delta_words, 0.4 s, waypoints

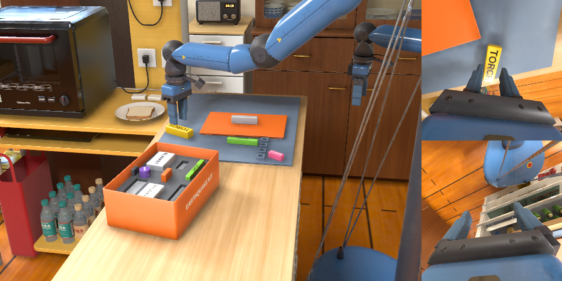R 500 626 1694, 0 100 0, -43 0 -91, 94. L -126 639 1574, 0 100 0, -60 0 -80, 38. Base. Camera 707, -1 42 91, 100 3 0

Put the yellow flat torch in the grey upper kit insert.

R right 0 L down 35 away 1 open 9 B500500500
